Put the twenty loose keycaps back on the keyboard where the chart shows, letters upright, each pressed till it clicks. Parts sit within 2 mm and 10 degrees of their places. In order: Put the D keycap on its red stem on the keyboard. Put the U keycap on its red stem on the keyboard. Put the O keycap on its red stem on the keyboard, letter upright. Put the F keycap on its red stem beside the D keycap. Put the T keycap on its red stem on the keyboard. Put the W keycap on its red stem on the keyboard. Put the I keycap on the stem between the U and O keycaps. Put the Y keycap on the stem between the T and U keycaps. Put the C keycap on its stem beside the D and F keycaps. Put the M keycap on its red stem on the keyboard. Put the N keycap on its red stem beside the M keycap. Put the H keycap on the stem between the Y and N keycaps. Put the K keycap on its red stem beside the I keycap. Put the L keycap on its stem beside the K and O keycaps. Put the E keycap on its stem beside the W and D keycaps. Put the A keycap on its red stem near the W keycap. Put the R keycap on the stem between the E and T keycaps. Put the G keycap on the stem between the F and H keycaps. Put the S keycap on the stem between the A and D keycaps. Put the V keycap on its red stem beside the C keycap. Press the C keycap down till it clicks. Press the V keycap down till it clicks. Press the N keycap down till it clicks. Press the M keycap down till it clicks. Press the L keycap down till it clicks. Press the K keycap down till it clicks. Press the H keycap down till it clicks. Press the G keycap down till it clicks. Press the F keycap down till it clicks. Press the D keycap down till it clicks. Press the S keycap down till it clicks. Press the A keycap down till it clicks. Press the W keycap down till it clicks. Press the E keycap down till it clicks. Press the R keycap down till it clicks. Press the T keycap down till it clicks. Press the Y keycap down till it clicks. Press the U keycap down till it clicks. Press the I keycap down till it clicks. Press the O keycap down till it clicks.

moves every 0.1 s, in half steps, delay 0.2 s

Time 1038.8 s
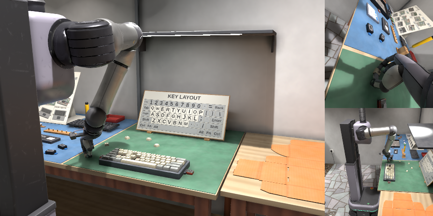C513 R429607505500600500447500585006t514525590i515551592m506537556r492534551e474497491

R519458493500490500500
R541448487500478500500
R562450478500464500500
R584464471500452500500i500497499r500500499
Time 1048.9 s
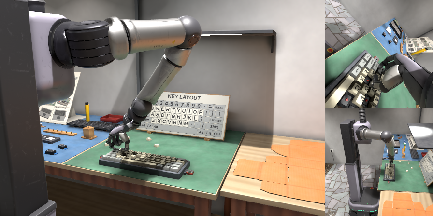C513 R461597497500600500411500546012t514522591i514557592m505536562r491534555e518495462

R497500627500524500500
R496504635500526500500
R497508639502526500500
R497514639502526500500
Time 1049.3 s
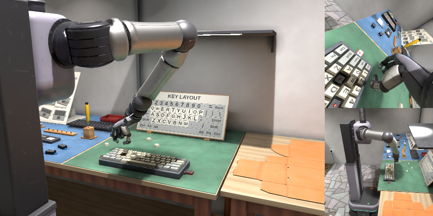C513 R461596516500600499417501556012t514522591i514557592m505536562r491534555e513499468

R497520637502526500500
R497518629502526500500
R497512617502524498500
R496506595502520498500
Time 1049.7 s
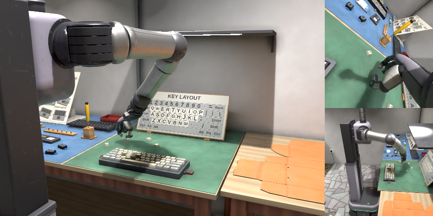C513 R461598536500600499425500567012t514522591i514557592m505536562r491534555e508506474

R496506570502514498500
R499508542
R499510520
hold
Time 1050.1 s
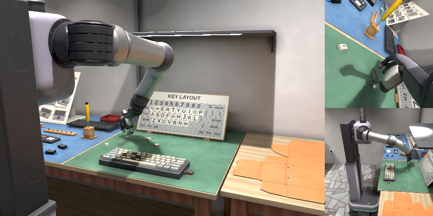C513 R460599553500600500434500575012t514522591i514557592m505536562r491534555e498513481

hold
hold
hold
hold
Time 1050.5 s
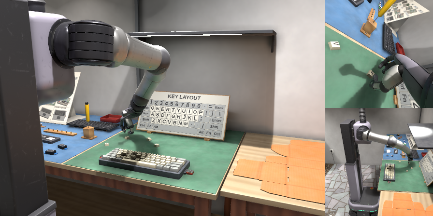C513 R460600556500600500435500576012t514522591i514557592m505536562r491534555e496515481

R498512498
R498522498
R496530497
R498530500
R498526500
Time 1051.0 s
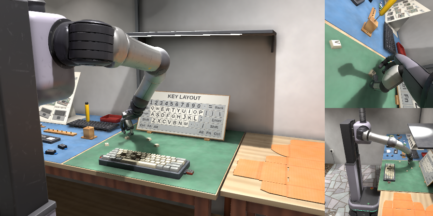C513 R460602555500600500435500576012t514522591i514557592m505536562r491534555e496516481

R498520500t500504500i500496500
R498514500t501505500i501495500
Ri501495500
Ri501495500
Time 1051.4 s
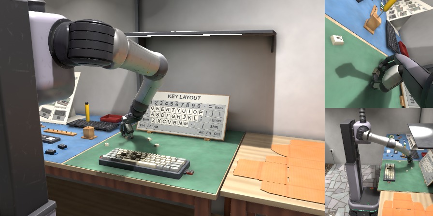C513 R460606555500600500435500576010t514524591i514556592m505536562r491534555e494520481

Ri500495500
R498502498t500499499i500498499
Rt500501498i500498498m500500498r500500498
Rm500500497
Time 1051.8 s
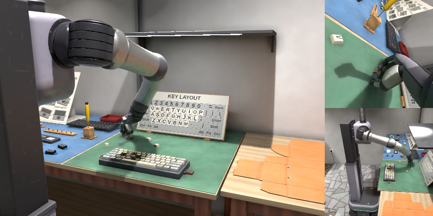C513 R460607556500600500435500576006t515526591i515551592m505536562r491534555e494521481

Rt500504499i500496499r500500498
Rm500500497r500500498
Rm500500497r500500498
Rr500500498
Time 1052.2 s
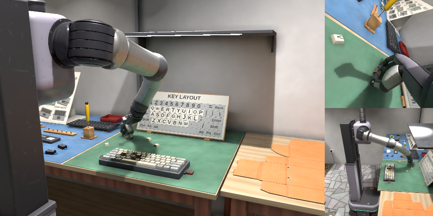C513 R460607555500600500435500576006t514525590i515551592m505536559r491534553e494521481

Rr500500498
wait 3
R500502498
hold
hold
R500502500
hold
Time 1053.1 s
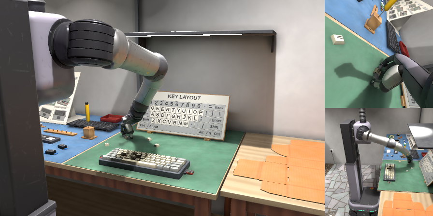C513 R460607555500600500435500576006t514525591i515551592m505536557r491534550e494521481

hold
R498496500
R498490498
R502474488500506500500
R505464472500514500500
R509464447500526500500
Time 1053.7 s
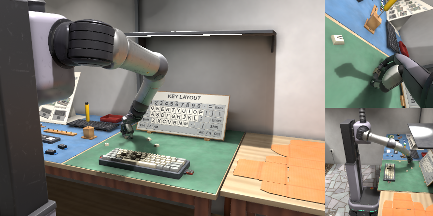C513 R460606555500600500435500576006t514525591i515551592m505536557r491534550e494520481

R513472421500538502500
R521478400498548502500
R531480388498556500500
R540482383498562498500
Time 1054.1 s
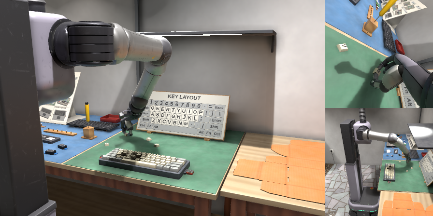C513 R461601548500600501444499583006t514525591i515551592m505536557r491534550e497505482

R542482381498564498500e428414508
R540488379498564498500e449442502
R535492378498562498500e466462498
R533498378499560496500
